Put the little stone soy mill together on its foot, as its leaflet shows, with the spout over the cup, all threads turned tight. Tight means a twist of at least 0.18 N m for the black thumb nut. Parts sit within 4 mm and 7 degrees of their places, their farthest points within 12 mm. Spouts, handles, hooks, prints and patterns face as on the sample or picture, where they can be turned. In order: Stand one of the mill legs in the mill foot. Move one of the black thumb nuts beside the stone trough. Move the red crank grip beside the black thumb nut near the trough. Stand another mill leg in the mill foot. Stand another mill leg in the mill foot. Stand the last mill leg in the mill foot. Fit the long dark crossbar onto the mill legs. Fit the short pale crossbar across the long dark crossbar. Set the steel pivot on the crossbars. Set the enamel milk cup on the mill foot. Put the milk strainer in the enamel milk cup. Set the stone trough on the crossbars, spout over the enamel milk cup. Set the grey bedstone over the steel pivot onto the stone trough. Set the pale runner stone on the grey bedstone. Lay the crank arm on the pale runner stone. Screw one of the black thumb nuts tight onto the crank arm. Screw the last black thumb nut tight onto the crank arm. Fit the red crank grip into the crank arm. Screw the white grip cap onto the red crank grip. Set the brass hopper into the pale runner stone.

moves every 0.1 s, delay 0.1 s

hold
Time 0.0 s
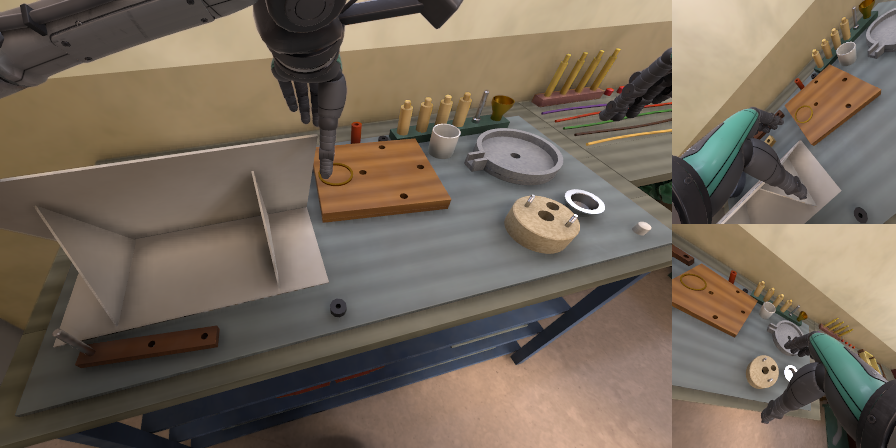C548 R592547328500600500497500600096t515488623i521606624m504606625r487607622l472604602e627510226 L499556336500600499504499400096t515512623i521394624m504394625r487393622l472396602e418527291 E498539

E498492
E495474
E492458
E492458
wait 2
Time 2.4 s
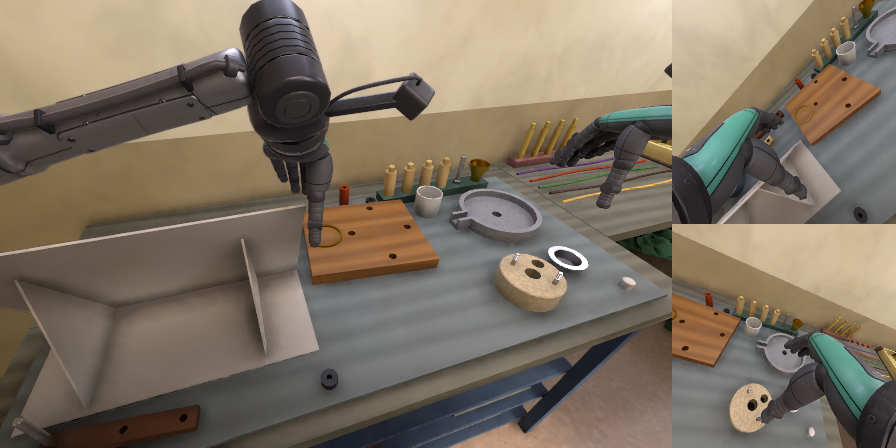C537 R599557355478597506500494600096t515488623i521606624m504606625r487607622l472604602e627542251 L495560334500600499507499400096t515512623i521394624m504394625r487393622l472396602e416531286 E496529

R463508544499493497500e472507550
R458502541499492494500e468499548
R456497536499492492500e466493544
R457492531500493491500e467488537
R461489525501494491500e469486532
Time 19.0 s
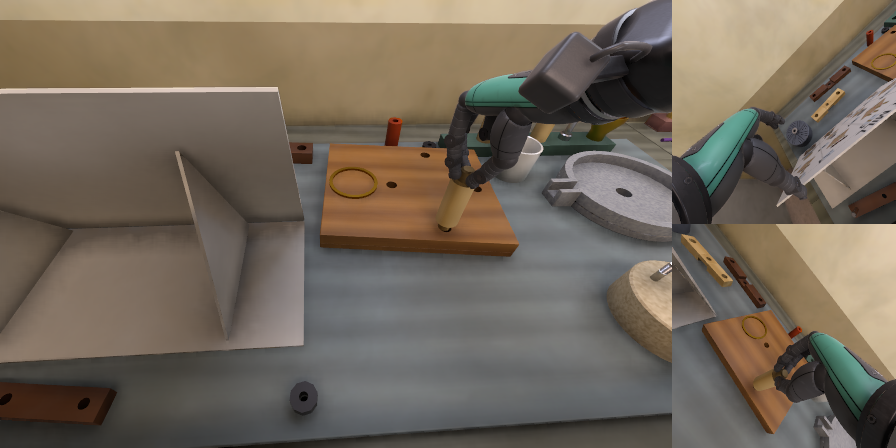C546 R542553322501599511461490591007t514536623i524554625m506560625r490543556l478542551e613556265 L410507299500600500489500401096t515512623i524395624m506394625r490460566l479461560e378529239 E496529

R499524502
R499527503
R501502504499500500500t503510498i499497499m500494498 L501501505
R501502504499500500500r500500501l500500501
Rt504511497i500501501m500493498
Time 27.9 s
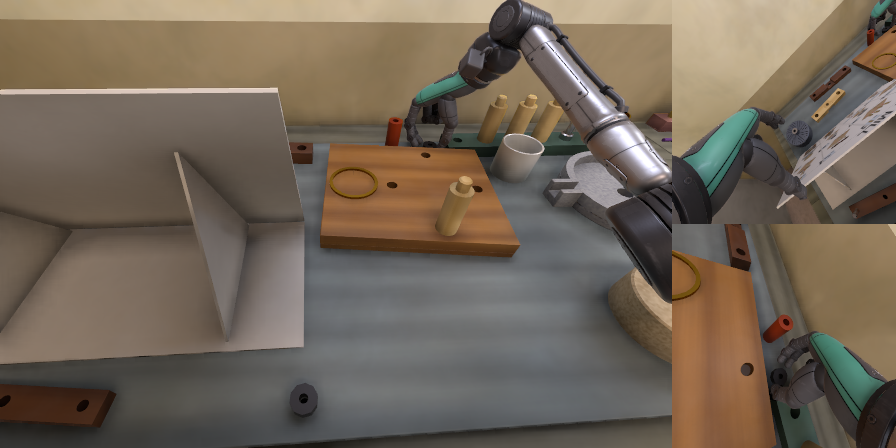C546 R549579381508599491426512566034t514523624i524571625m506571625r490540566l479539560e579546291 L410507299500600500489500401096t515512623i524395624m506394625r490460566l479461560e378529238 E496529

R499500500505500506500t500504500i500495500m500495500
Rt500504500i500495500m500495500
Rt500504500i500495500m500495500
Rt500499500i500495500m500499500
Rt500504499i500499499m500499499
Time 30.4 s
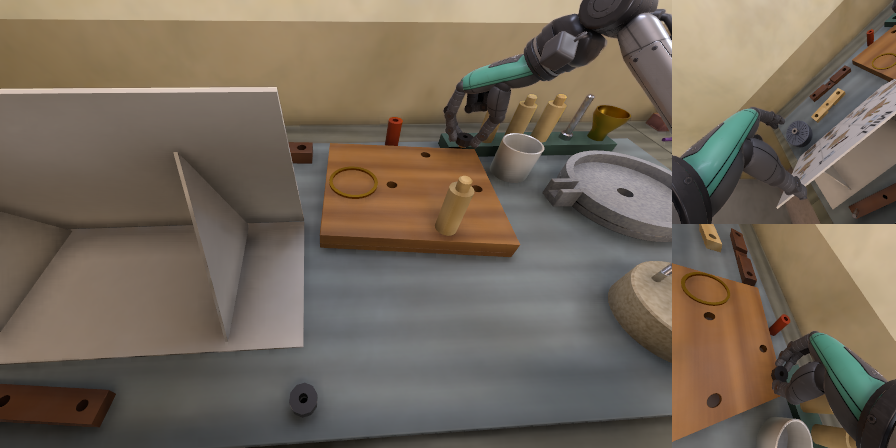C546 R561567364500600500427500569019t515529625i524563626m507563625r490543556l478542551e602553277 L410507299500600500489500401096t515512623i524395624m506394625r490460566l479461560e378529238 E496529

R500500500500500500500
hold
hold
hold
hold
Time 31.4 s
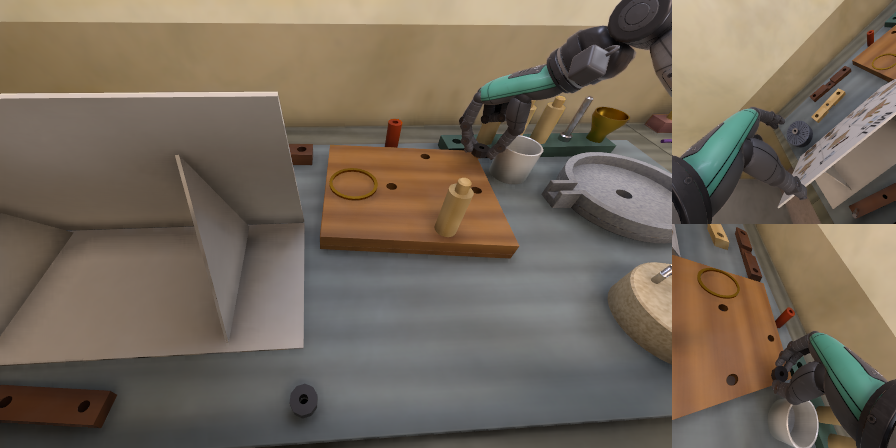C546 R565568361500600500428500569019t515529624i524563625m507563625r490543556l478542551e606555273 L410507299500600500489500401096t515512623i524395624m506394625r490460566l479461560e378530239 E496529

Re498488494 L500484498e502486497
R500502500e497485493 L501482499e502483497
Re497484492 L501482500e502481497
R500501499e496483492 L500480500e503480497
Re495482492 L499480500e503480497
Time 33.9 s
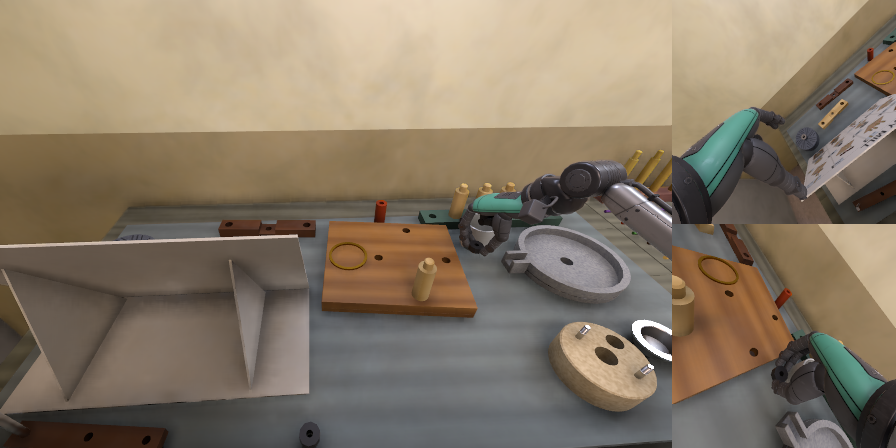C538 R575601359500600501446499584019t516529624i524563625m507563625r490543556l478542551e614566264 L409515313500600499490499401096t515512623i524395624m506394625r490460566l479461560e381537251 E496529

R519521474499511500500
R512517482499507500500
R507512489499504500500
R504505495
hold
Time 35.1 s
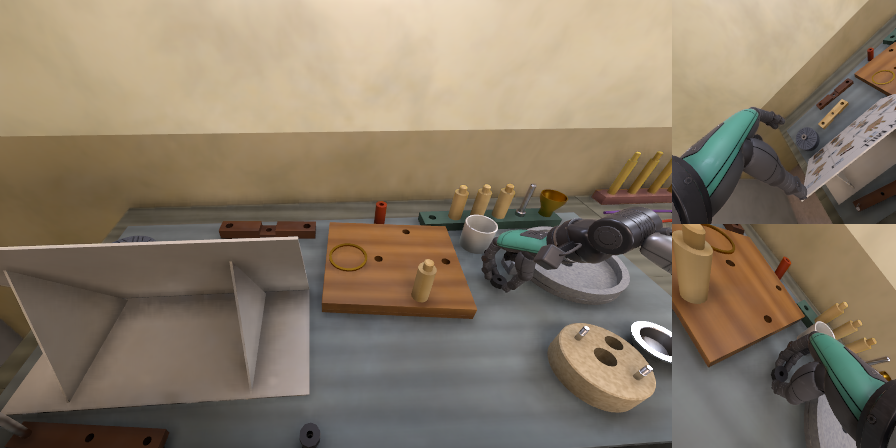C538 R583610348500600500459501591019t516529624i524563625m507563625r490543556l478542551e624559249 L409516313500600500490499401096t515512623i524395624m506394625r490460566l479461560e381537251 E496529

R500505500
R500503500
R500502500
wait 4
R501500500t500506498i499497499m500498499
Rt500501500i500500501m500499500
R500500500t500499500i500501500m500501500
R500498500t500498500i500502500m500502500
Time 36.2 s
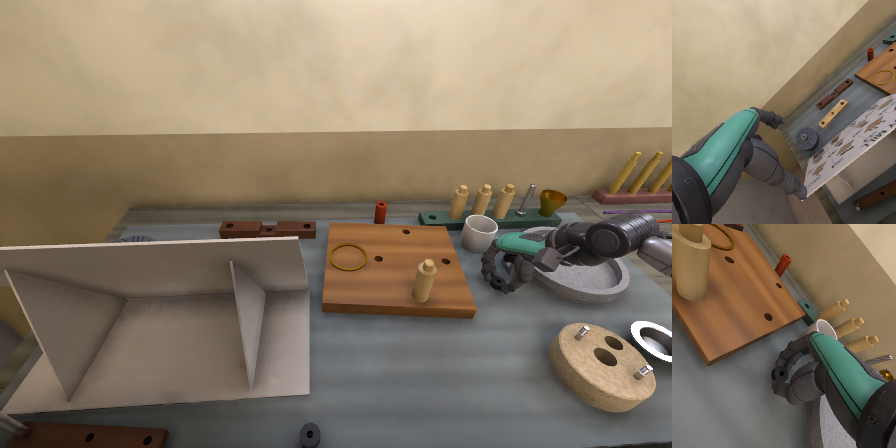C538 R583612349500600500460501592020t516528624i524564625m507563625r490543556l478542551e624559249 L409516313500600500490499401096t515512623i524395624m506394625r490460566l479461560e381537251 E496529

R500492500t500498500i500502499m500503500
R499485501t500497500i500503500m500503500
R494475505t500493500i500507500m500508500r500498504l500499503
R487470511t500494500i500507500
R477474521r500498507l501498506
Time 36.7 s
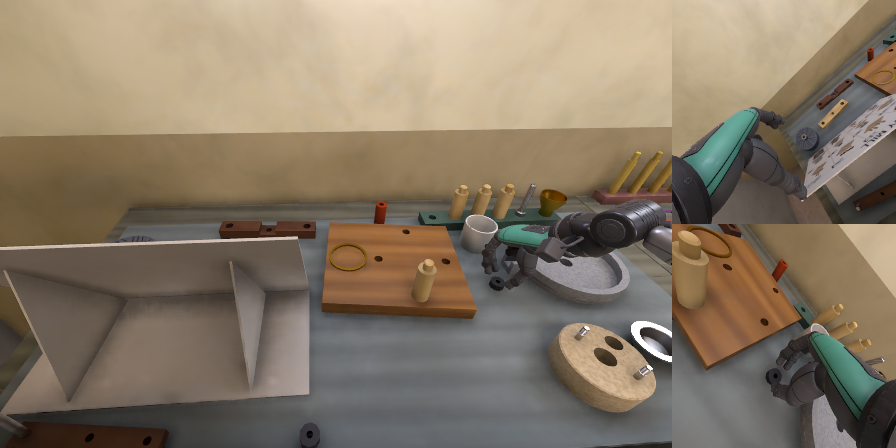C538 R582606349500600500460501592029t516524625i524568625m507568625r490543556l478541551e624559250 L409516313500600500490500401096t515512623i524395624m506394625r490460566l479461560e381537251 E496529

R467482530r500500504l500499504
R461487536i499501500r500500504l500500503
R459489537l500500502
R459490536501500500500r500500502
R459490536
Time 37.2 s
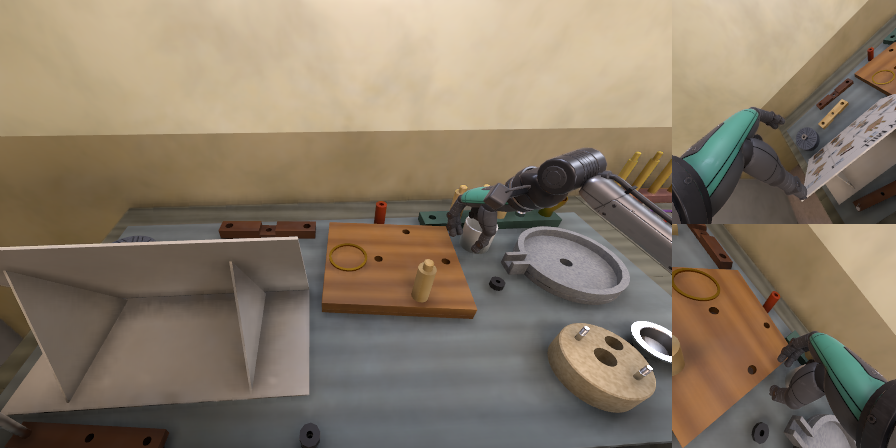C538 R566597365500600499460501592038t515520625i524573625m507573625r490541563l478540557e610567269 L409516313500600499490499401096t515512623i524395624m506394625r490460566l479461560e381537251 E496529

R459491536r500499502l500500501
R459492536
R460494537
R461497536l501499501
R466503531
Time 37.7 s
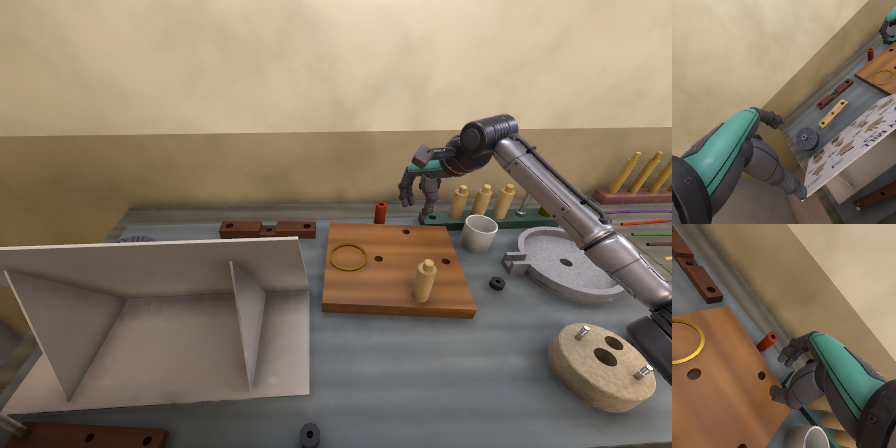C538 R544592384500600499460501592039t515520625i523573625m507573625r490540566l478540559e588565288 L409516313500600500490500401096t515512623i524395624m506394625r490460566l479461560e381537251 E496529

R472508525
R481509518
R489507511
R496504505
R499501502
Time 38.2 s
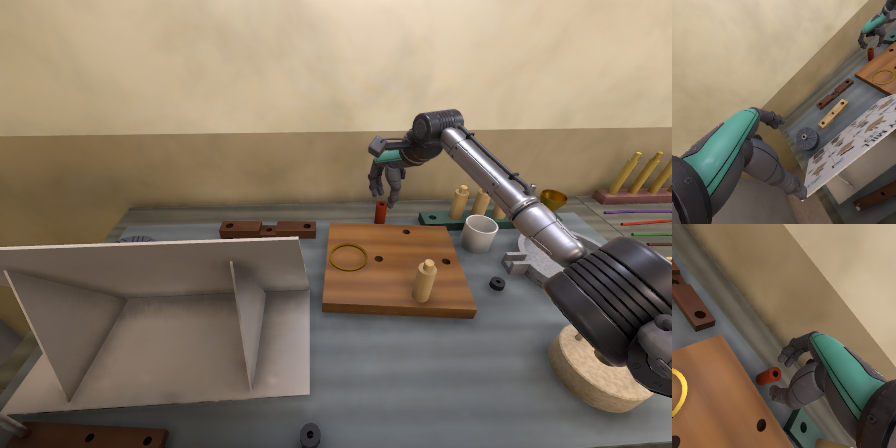C538 R531595395500600499460501592039t515520625i523573625m507573625r490540566l479539560e570559296 L409516313500600500490499401096t515512623i524395624m506394625r490460566l479461560e381537251 E496529

hold
hold
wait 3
R501500500
hold
hold
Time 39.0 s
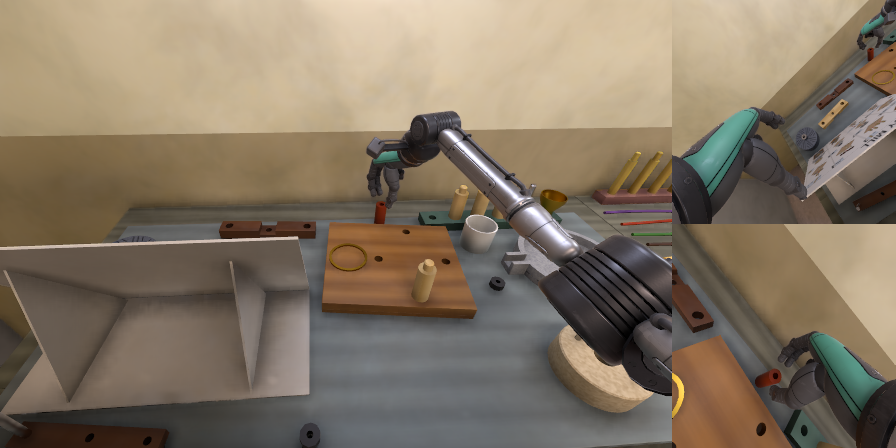C538 R531595396500600500460500592039t515520625i523573625m507573625r490540566l479539560e570559296 L409516313500600500490499401096t515512623i524395624m506394625r490460566l479461560e381537251 E496529

hold
R501504500
R501509500
R500514500
R499515500t500503500i500498500m500497500
R500514499t500505500i500496500m500495500
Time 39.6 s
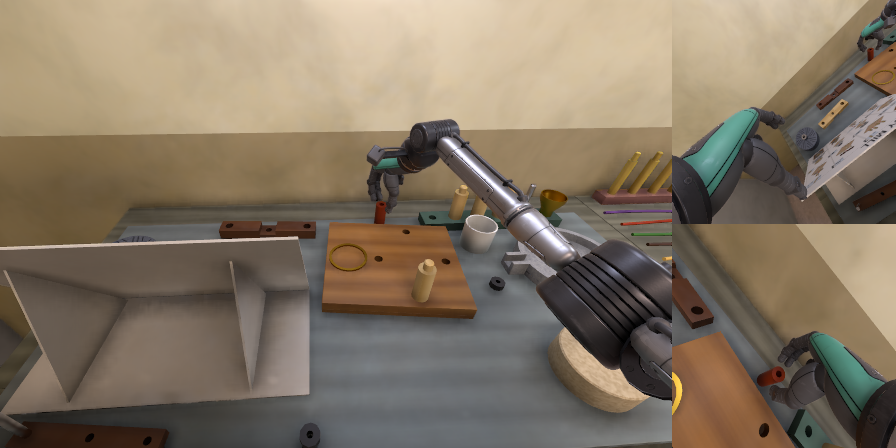C538 R531600396500600500460500592039t515520625i523573625m507573625r490540566l479539560e569560296 L409516313500600500490499401096t515512623i524395624m506394625r490460566l479461560e381537251 E496529

R500511499t499505500m500495500
Rt499505500i500496500m500495500
R500501500t500505500i500496500m500495500
Rt500505500i500496500m500495500
Rt500505500i500496500m500495500
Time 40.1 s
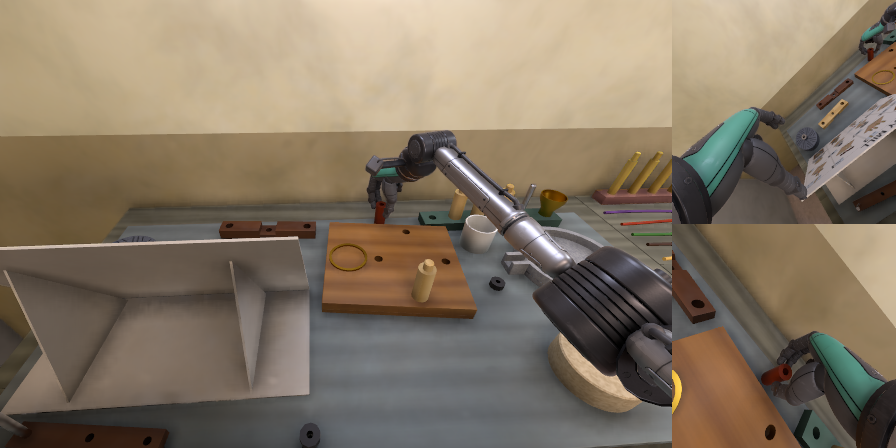C538 R531603396500600500460500592024t515527625i523567625m507565625r490540566l479539560e569562296 L409516313500600500490500401096t515512623i524395624m506394625r490460566l479461560e381537251 E496529

Rt500502500i500496500m500497500
Rt500499499i500496500m500500499
Rt500504499i500499500m499498499
Rt501510497i500498499m499495498r500500499l500501499
Rt501514497i500498499m499494498r500500497l500500497
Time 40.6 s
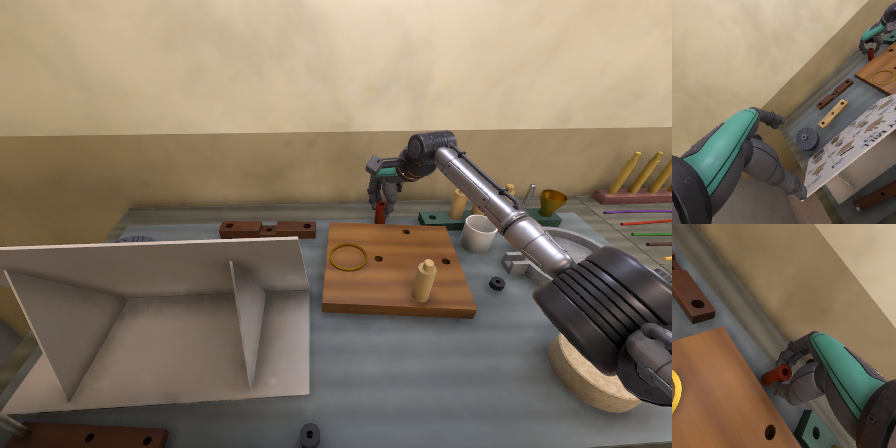C538 R531603396500600500460500592021t515528624i524564626m506563625r490540566l479539560e569562295 L409516313500600500490499401096t515512623i524395624m506394625r490460566l479461560e381537251 E496529

Rt501510498l501500497
Rt500510498i499495499r500500497l501500497
R501493498i499494498m500494498r500500497l501501497
R503486496
R508476491r500500497l500500498
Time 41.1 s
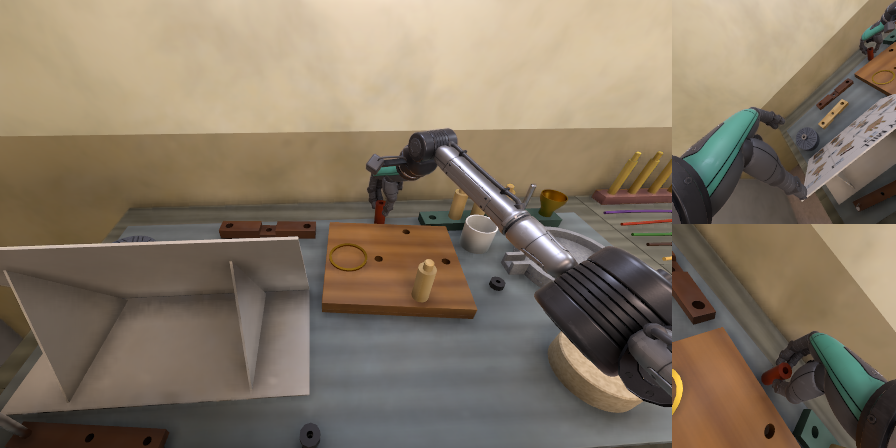C538 R531602396500600500460500592018t515531624i524564625m506562625r491540561l479540555e569561295 L409516313500600499490499401096t515512623i524395624m506394625r490460566l479461560e381537251 E496529

R513470483t501511497r499500497l500500498e527499494
R521474473t501512497l500500498e539504487
R528483464t501513496i498494499m501494498r500501498l500501498
R532492459t501514496r500501498
R533496457i498493498l500501499
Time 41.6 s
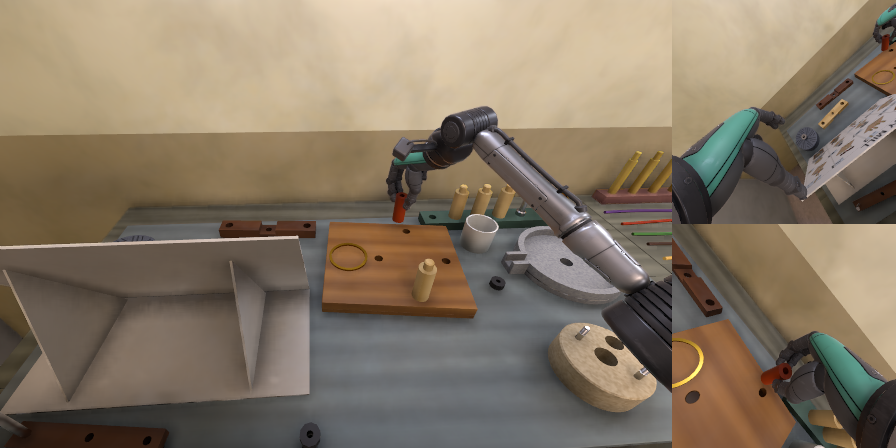C538 R541590383500600501460499592018t515531624i524565625m506562625r490540558l479540552e585563290 L409515313500600499490499401096t515512623i524395624m506394625r490460566l479461560e381537251 E496529

R533499456m500493497r500501499
R533499456
R532500456499500501500
R533500456r499501499l500501499
R534501456
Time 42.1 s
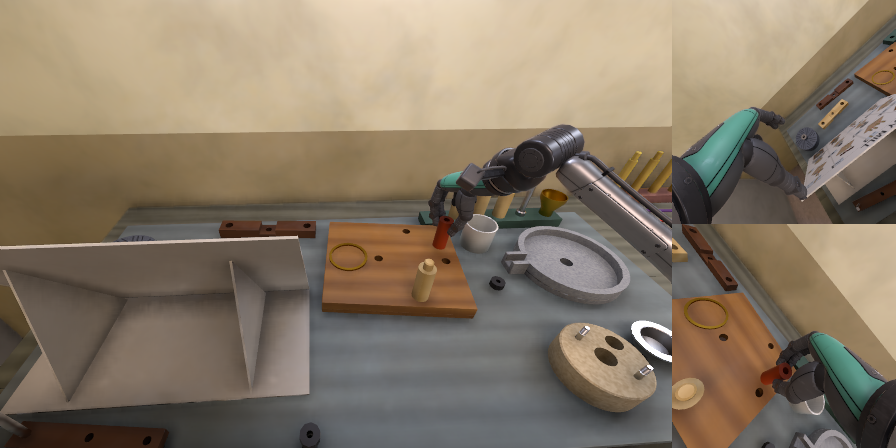C538 R558589361499600501460499592018t515531624i524565625m507562625r490541557l478541551e608567272 L409515313500600499490499401096t515512623i524395624m506394625r490460566l479461560e381537251 E496529

R533503457e538475453
R531511459e535465451
R528518462
R523522469
R517523476
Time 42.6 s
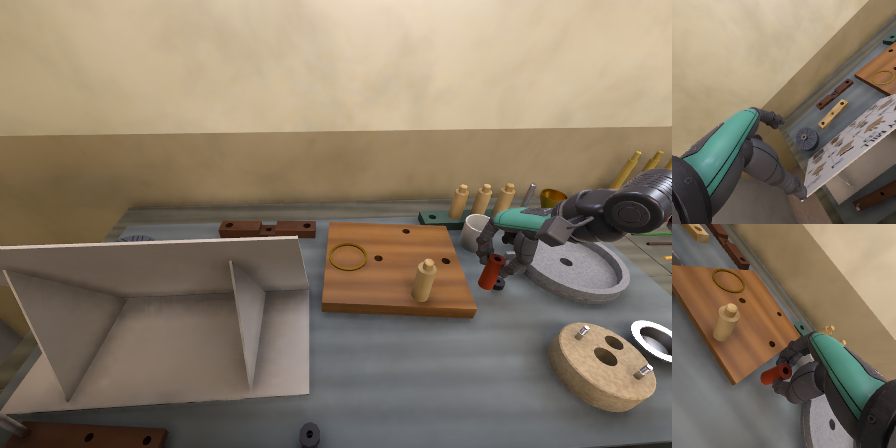C538 R573593341500600501461499592018t515531624i524565625m507562625r490542556l478542551e627552247 L409515313500600500490500401096t515512623i524395624m506394625r490460566l479461560e381537251 E496529

R511518485
R507511491
R503505496
hold
hold
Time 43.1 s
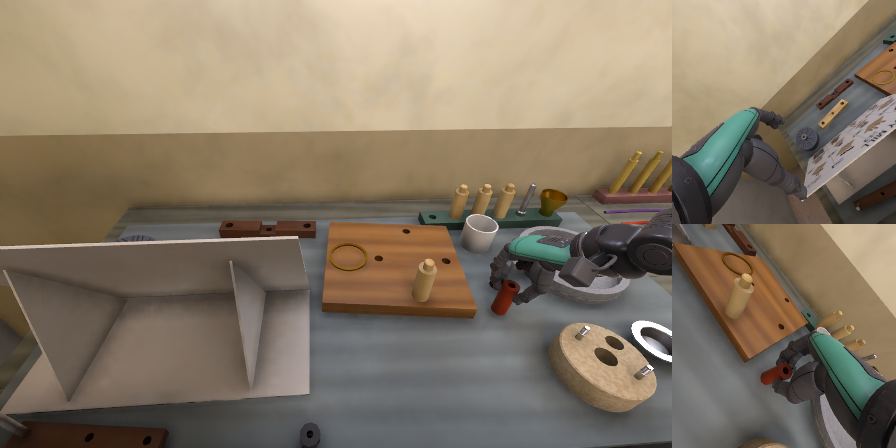C538 R578601334499600500460499592018t515531624i524565625m506562625r490542556l478542551e630537240 L409515313500600499490499401096t515512623i524395624m506394625r490460566l479461560e381537251 E496529

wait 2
R501501499
R501502498501499499500
R501503498502499498500
R501502499
R500503500
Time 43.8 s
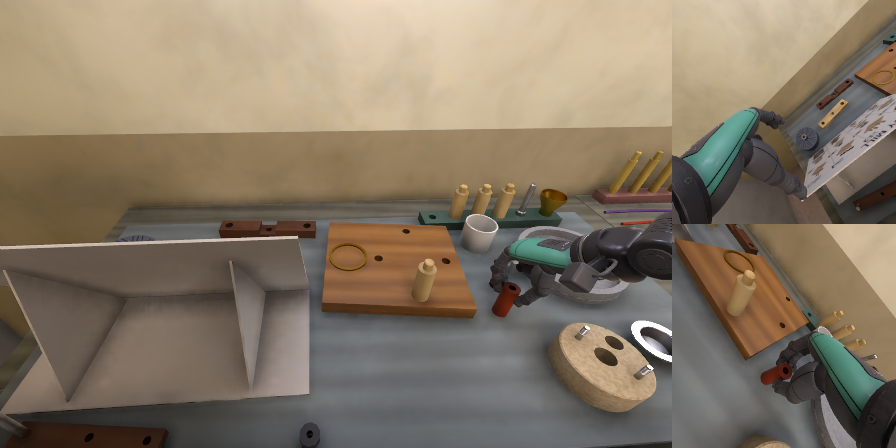C538 R579602333501600502460499591018t515531624i524565625m506562625r490542556l478542551e630536239 L409515313500600500490500401096t515512623i524395624m506394625r490460566l479461560e381537251 E496529

R500503500
hold
hold
hold
hold
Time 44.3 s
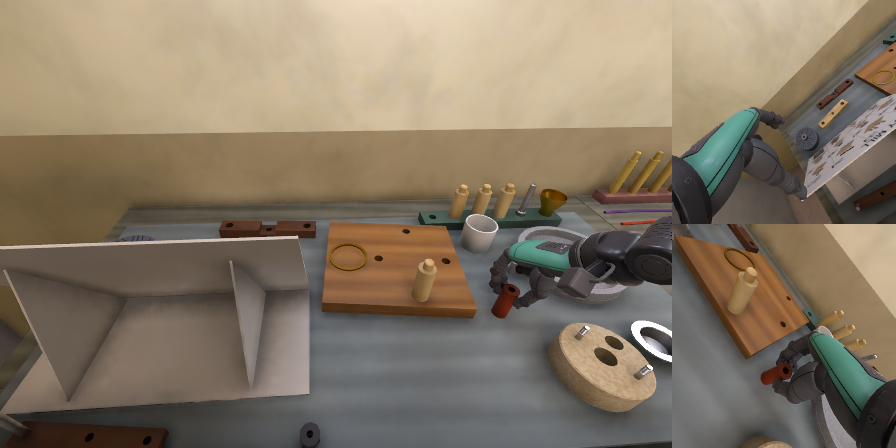C538 R579603333501600502460499591018t515531624i524565625m506562625r490542556l478542551e630536239 L409515313500600500490500401096t515512623i524395624m506394625r490460566l479461560e381537251 E496529

hold
Rt500507498i499496499m500496498
R501500500t500501500i500499500m500499500
R501499500t500499500i500501500m500501500
R500498500t500499500i500502500m500502500
R500493500t500498500i500502500m500503500
R500485501t500498500i500503500m500503500
R500474504501501500500t500492500i500508500m500509500r500500503l500498503
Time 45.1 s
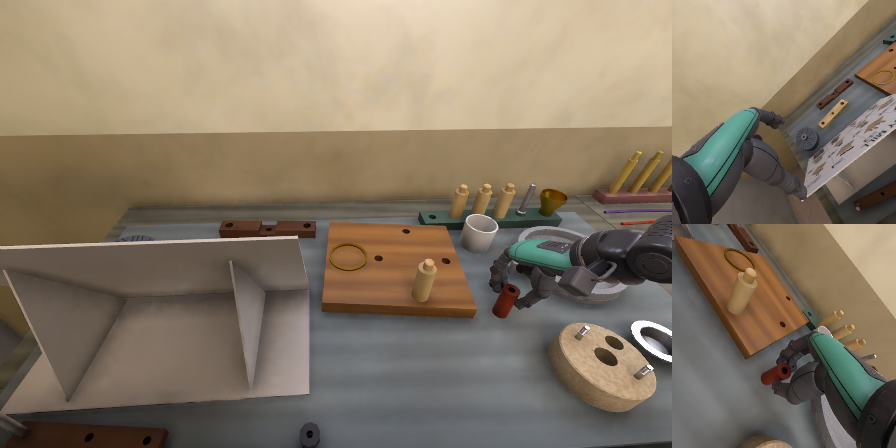C538 R579602333501600502460499592022t515529625i524567625m506564625r490542556l478542551e630535239 L409515313500600500490499401096t515512623i524395624m506394625r490460566l479461560e381537251 E496529

R500466509500502500500t500498500i500502500m500503500r500499504
R500469522500504500500t500498500m500502500r500498508l501498506
R500476535500506500500i500497500l501500504
R499485546499507500500l501500502
R498489552499508500500r500500502l500500502
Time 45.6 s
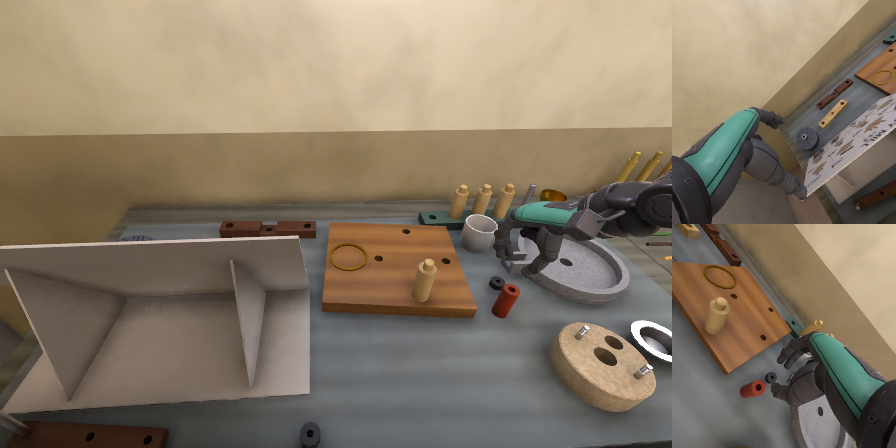C538 R579588342501600502465498594030t515524625i524570625m506569625r490540563l478540556e628548245 L409515313500600500490500401096t515512623i524395624m506394625r490460566l479461560e381537251 E496529

R496491554500508500500r500500502
R497490554500509500500
R497490554500509500500l500500501
R498492554500509500500
R498495553501508499500l501500501
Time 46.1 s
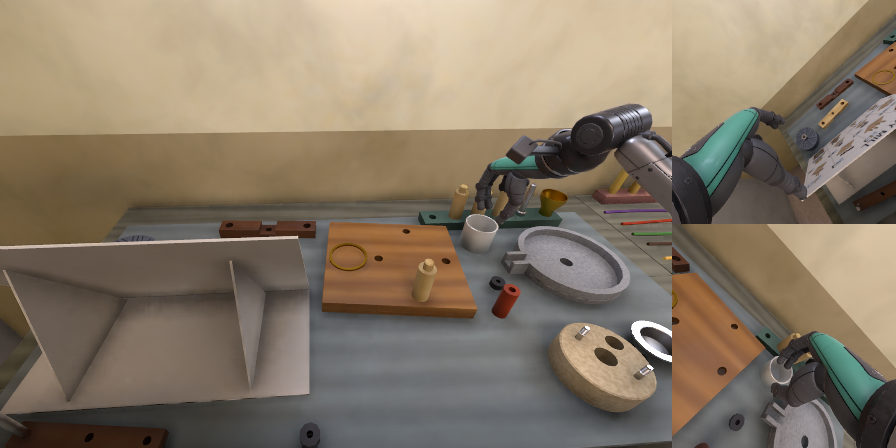C538 R578583366500600500477500597030t515524625i524569625m506569625r490540566l478540558e610563271 L409515313500600500490500401096t515512623i524395624m506394625r490460566l479461560e381537251 E496529

R498497552501508499500
R499502546501508500500
R499506537501506500500l500499501
R500508526501504499500
R501505516501503499500
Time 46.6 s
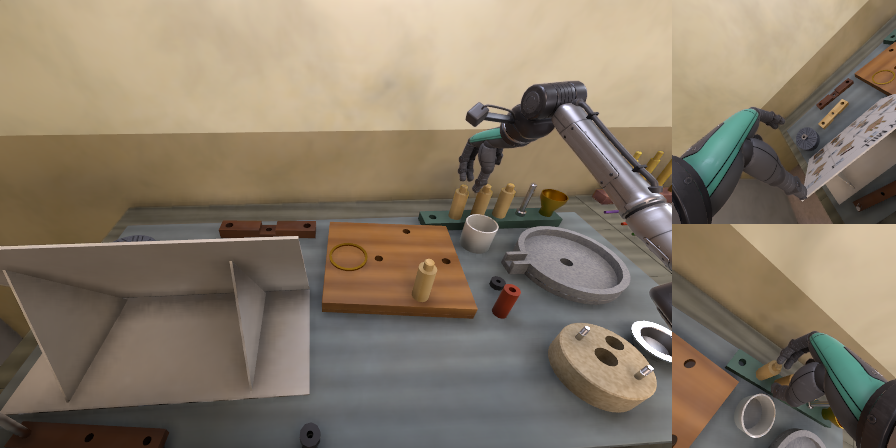C538 R577582393499600499492501600030t515524625i524569625m507569625r490540566l479539559e591556290 L409515313500600500490500401096t515512623i524395624m506394625r490460566l479461560e381537251 E496529

R502503508
hold
hold
hold
hold
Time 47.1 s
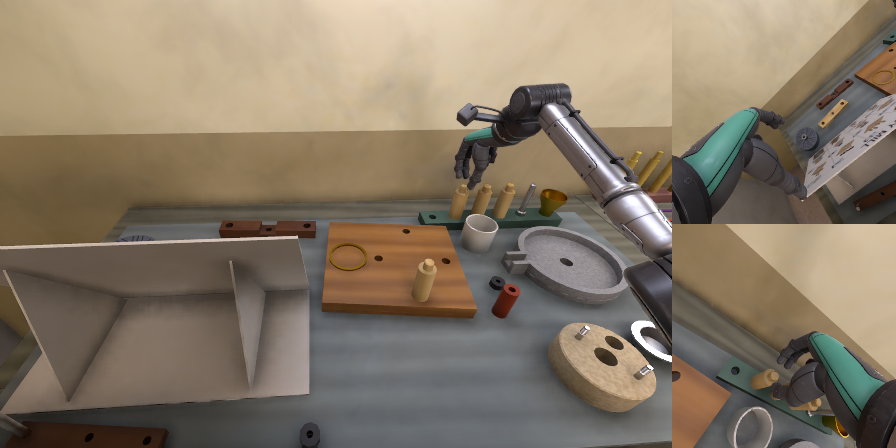C538 R577584398499600499494501600030t515524625i524569625m506569625r490540566l478539560e587554293 L409515313500600500490500401096t515512623i524395624m506394625r490460566l479461560e381537251 E496529

R499507500
R499513500501500500500t500504500i500497500m500497500
R499514500t500506500i500495500m500495500
R500510500i500495500m500495500
R500505500t500505500i500495500m500495500
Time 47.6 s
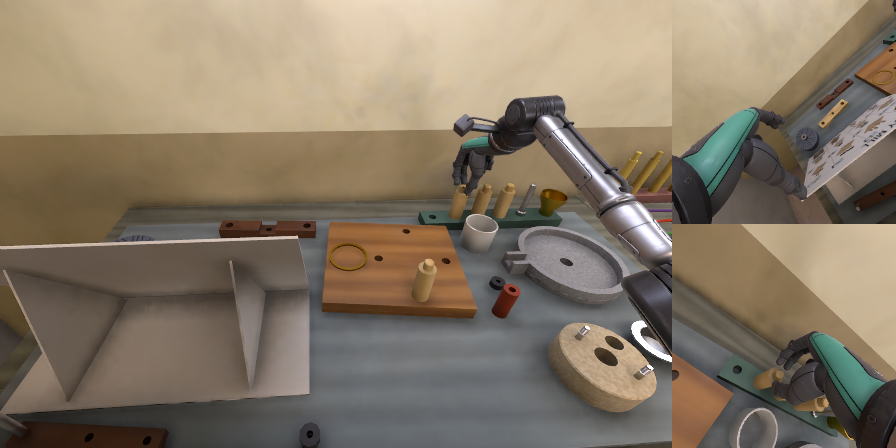C538 R576588398499600500494500600023t515528625i524566625m506566625r490540566l478539560e587556292 L409515313500600499490499401096t515512623i524395624m506394625r490460566l479461560e381537251 E496529

Rt500505500i500495500m500495500
Rt500505500i500495500m500495500
Rt500501500i500495500m500499500
Ri500495500m500500499
Ri500494500
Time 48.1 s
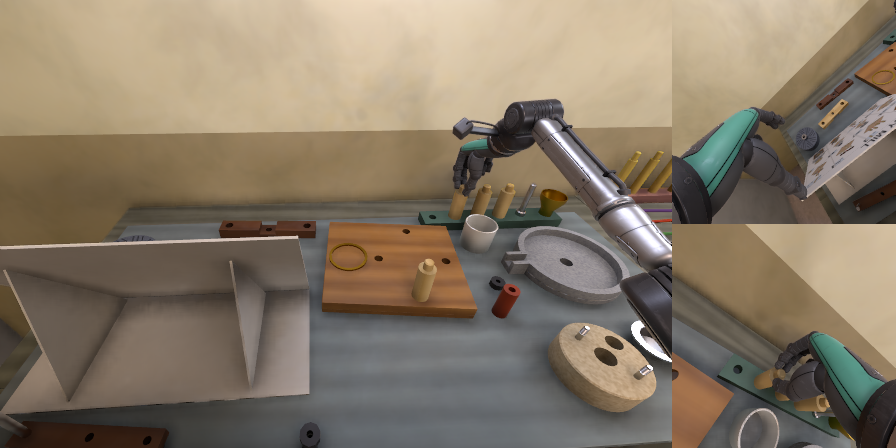C538 R576589398499600500494500600014t515532625i524559626m507562626r490540566l478539560e587557292 L409515313500600500490500401096t515512623i524395624m506394625r490460566l479461560e381537251 E496529

Rt500506498i499498499m500496499
Rt501514496i499496498m499494498r500501498l501501498
Rt502520494i498493497m499491497r500500497
Ri498490496l501500497
Ri497487495m500494498r500500497l501500497
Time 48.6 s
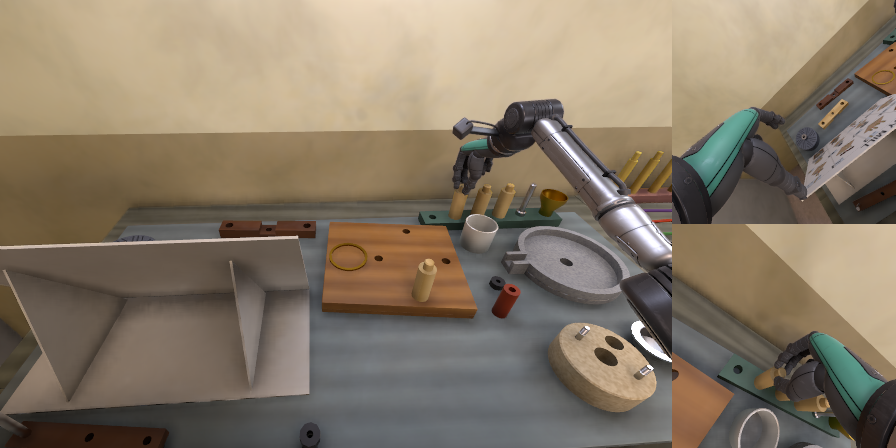C538 R576589398499600500494500600008t515536624i525560626m506557624r490540564l479540558e587557292 L409515313500600500490499401096t515512623i524395624m506394625r490460566l479461560e381537251 E496529

Rr500500497
R500499499i497486495r500500497l500500498
R500494499m500496498r500500497l500500498
R500486499t501510497i498488496m500498499l500500498
R498475498500501499500r500501497l500501498
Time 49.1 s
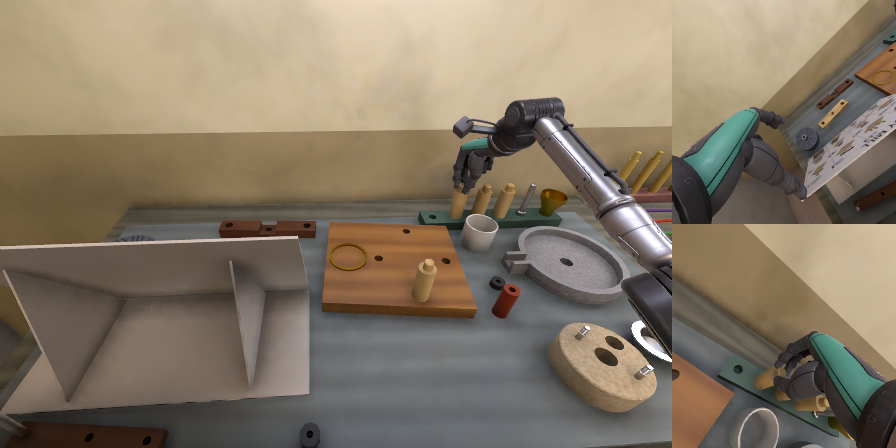C538 R576589398499600500494500600008t515536624i524560626m506556624r490540560l479539555e587557291 L409515313500600499490499401096t515512623i524395624m506394625r490460566l479461560e381537251 E496529

R493469494l500501498e504489501
R483474487500503500500i497490496r500501498l500501498e508497497
R473484479501506501500e510508493
R464494473501507500500t502513496i497490496m500497499r500501499l500501499e509515491
R460499469501508500500t503514495i498489496m500496498
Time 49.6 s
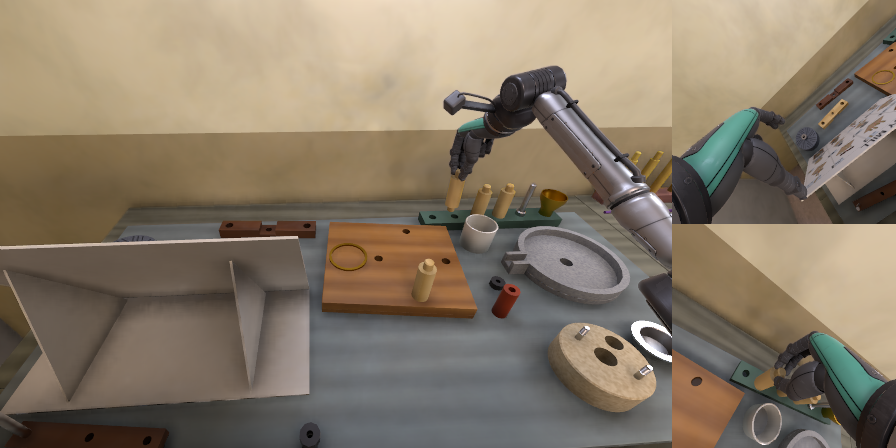C538 R568577392500600502501498600007t515535624i524558626m506557624r490541557l478541552e590556290 L409515313500600499490499401096t515512623i524395624m506394625r490460566l479461560e381537251 E496529

R458502467500508500500t503515494r500501499
R458502468500508501500t503515495r500501499
R457502468500508501500i497488495
R457503468500509500500r499501499
R458504468501509500500
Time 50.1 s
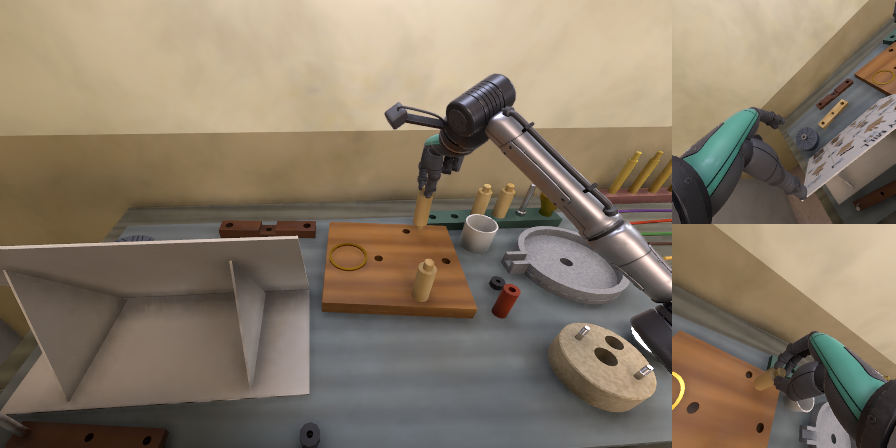C538 R548578377500600503514497599007t515536624i524558626m506556624r490542556l478542551e591563287 L409515313500600499490499401096t515512623i524395624m506394625r490460566l479461560e381537251 E496529

R459507469501508500500
R465508474500506500500e486507503
R472509479500505500500
R481507485500504500500
R488505490
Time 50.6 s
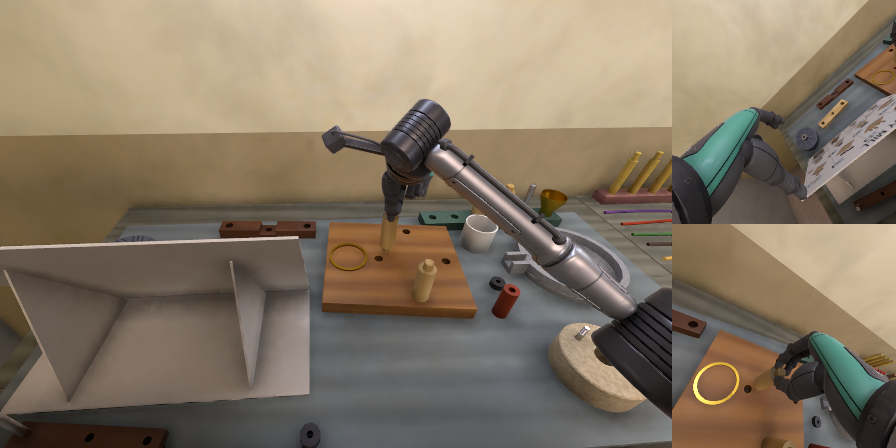C538 R528582362501600505528495596007t515536624i524558625m506556624r489543556l478542551e584568288 L409515313500600500490499401096t515512623i524395624m506394625r490460566l479461560e381537251 E496529

hold
R499500499
hold
hold
R500499500500501500500
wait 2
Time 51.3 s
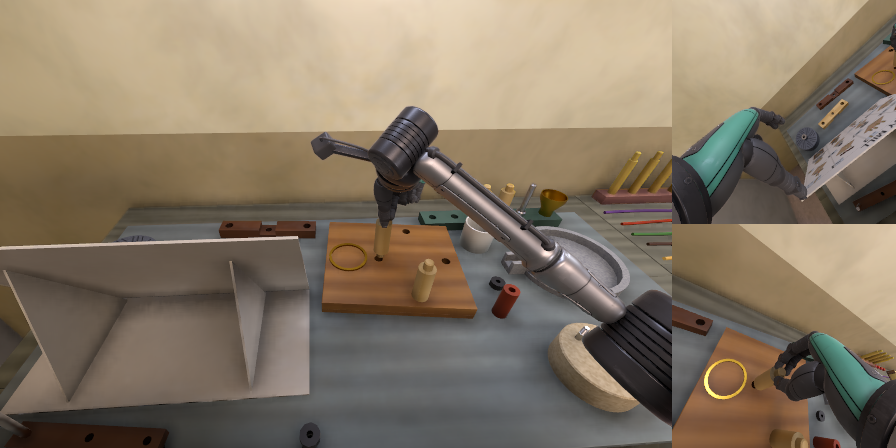C538 R526583360501600505529495596007t515536624i524558625m506556624r489543556l478542551e582569288 L409515313500600500490500401096t515512623i524395624m506394625r490460566l479461560e381537251 E496529

R500501499500500501500
R500502499501500501500
R500503499501500501500
R500504500
R500504500
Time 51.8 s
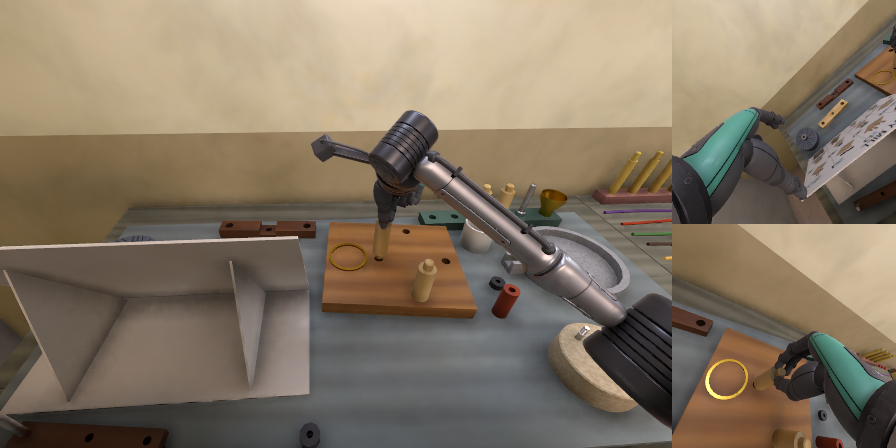C538 R526584360500600505529495595007t515536624i524558625m506556624r489543556l478542551e582570288 L409515313500600500490499401096t515512623i524395624m506394625r490460566l479461560e381537251 E496529

R500505500
R500505500
R500506500
R500509499
R501513499500500500500
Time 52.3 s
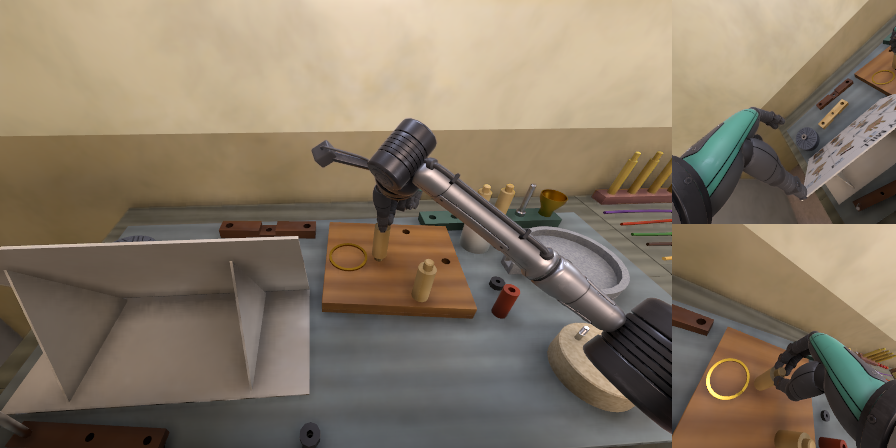C538 R526586360500600506529494595007t515536624i524558625m506556624r489543556l478542551e583571287 L409515313500600500490500401096t515512623i524395624m506394625r490460566l479461560e381537251 E496529

R501517500
R501519500
R500520500t502516494i498491497m500496498
R500519500
R501516500
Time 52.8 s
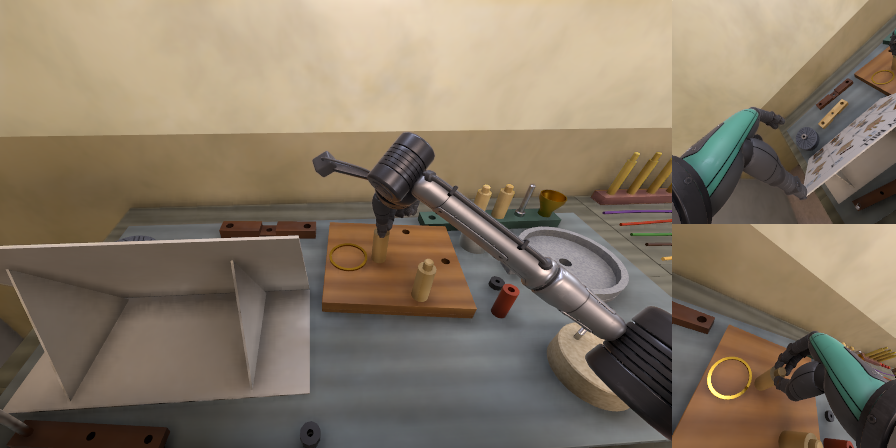C538 R526589361500600507529493595007t515536624i524559625m506557624r489543556l478542551e583573286 L409515313500600500490500401096t515512623i524395624m506394625r490460566l479461560e381537252 E496529

R501514500
R501510500
R500505500
R500501500
R500499500
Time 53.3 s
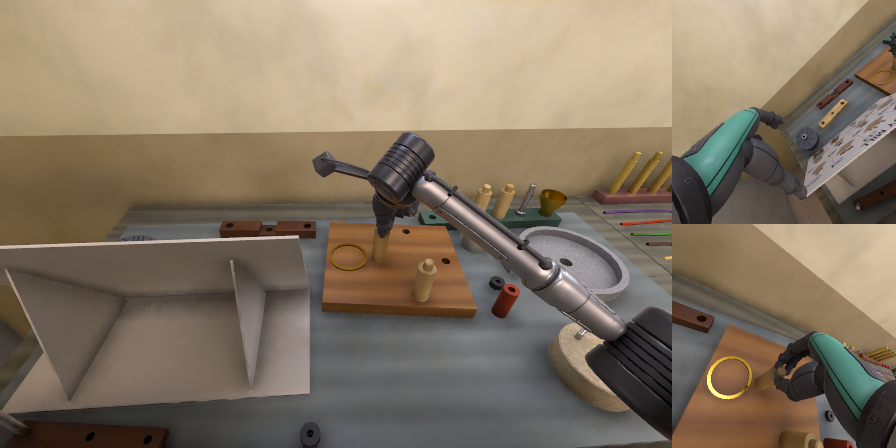C538 R526589360500600507529494595007t515536624i524559625m506557624r489543556l478542551e583573286 L409515313500600500490500401096t515512623i524395624m506394625r490460566l479461560e381537251 E496529

R500498500
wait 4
Rt501508498i499495499m500497499
R500497500t500499500i500499500m500499500
Ri500501500m500501500
R500497500t500499500i500502500m500502500
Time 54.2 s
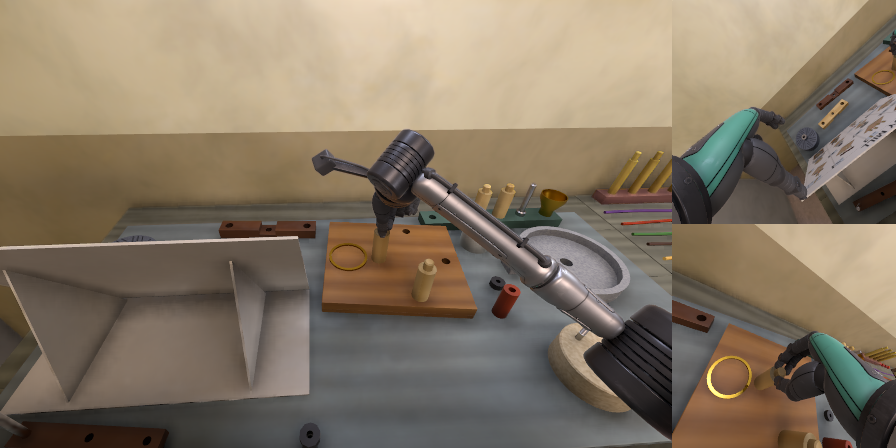C538 R526588360500600506529494595008t514535624i524560626m506557624r489543556l478542551e583573286 L409515313500600500490500401096t515512623i524395624m506394625r490460566l479461560e381537251 E496529

R501493499t500499500m500503500
R502487500t500498500i500503500m500503500
R505479502t501491500i500508499m500509500r500499504l501498502e502488506
R510474506m500508501l501497503
R521479513m500507501r500498507l500499504
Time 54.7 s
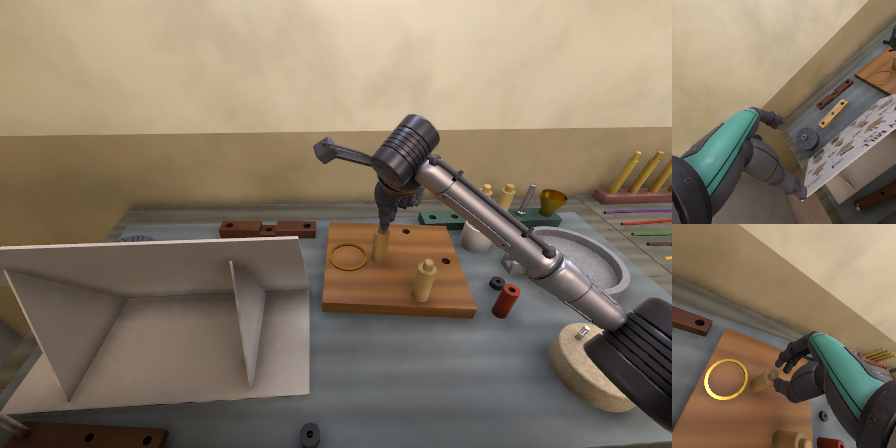C538 R526584360500600506529494595014t514533624i524563626m506560624r489543556l478542551e583570288 L409515313500600500490500401096t515512623i524395624m506394625r490460566l479461560e381537251 E496529

R531489519499500500500l500499503
R539498524r500500504
R544502526499500500500r500500502l501500502
R545504527499500500500r500500502l501500502
R545504527499500500500m500501500r500500502
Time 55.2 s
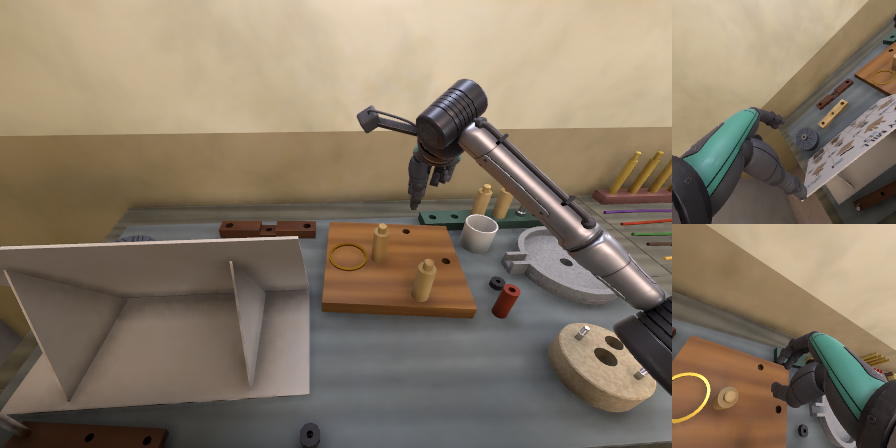C538 R543578370500600504529496596029t515525624i524570625m506569625r490541564l478539556e589565287 L409515313500600500490500401096t515512623i524395624m506394625r490460566l479461560e381537251 E496529

R544504527499500500500l500500502
R544503527r500500501
R545504527499500500500l500500502
R545504527
R544505527
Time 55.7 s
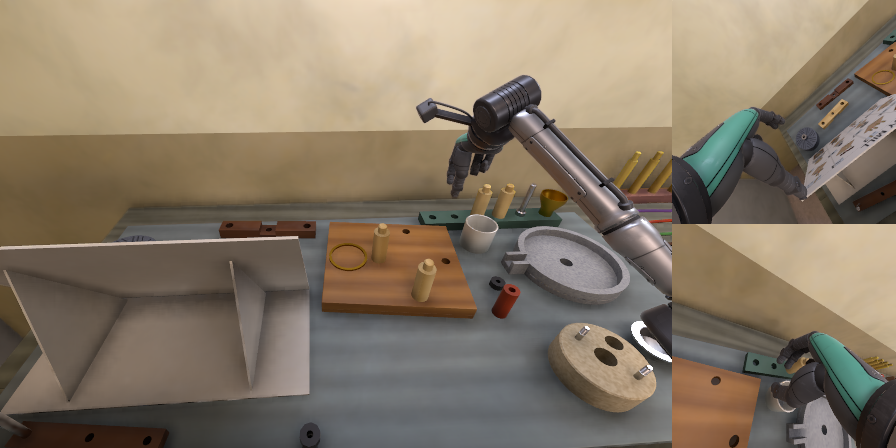C538 R567580385499600501529499596030t515525624i524570625m506570625r490541566l478539559e592561287 L409515313500600500490500401096t515512623i524395624m506394625r490460566l479461560e381537251 E496529

R541505526500500499500
R536506522
R529506518500500499500
R520506512
R512504508
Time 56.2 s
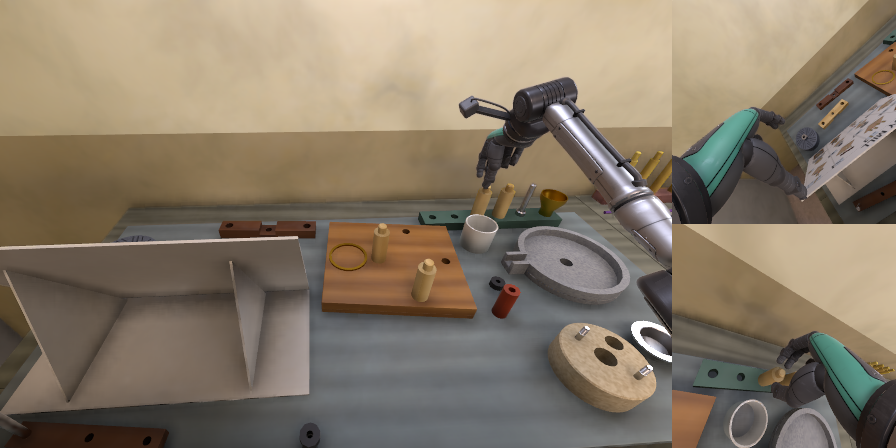C538 R587583397499600500529500596030t515525624i524570625m506570625r490541566l478539560e589555291 L409515313500600500490500401096t515512623i524395624m506394625r490460566l479461560e381537251 E496529

hold
R501500501
hold
hold
hold
R499506500499500500500
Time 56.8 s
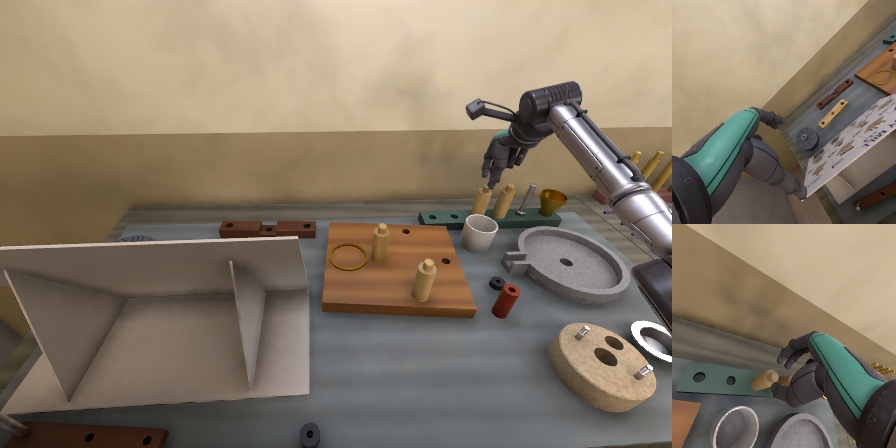C538 R590584399500600501529500596030t515525624i524570625m506570625r490541566l478539560e588553292 L409515313500600500490500401096t515512623i524395624m506394625r490460566l479461560e381537251 E496529

R499513500t500502500i500498500m500498500
R499514500499500500500t500504500i500496500m500495500
R500510500
R500505499t500504500i499496500m500495500
R500502499t500503500i499496500m500495500
